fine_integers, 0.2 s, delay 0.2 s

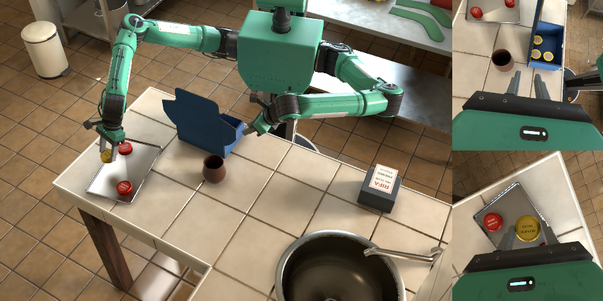R 724 -495 98, 32 -18 -93, -47 -89 1, 55. L 582 2 226, -14 -63 -76, -97 23 -1, 30. Base. Camera 1676 277 1404, -62 -20 -75, -28 96 -2
72403,-49532,9772,29098,-7169,5514,5476,58218,156,22565,15738,-19890,5843,2994,0,0,0

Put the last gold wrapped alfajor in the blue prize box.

61195,-49483,11936,29433,-6453,5291,4878,58270,126,22530,15748,-19894,5838,2994,15,6,0
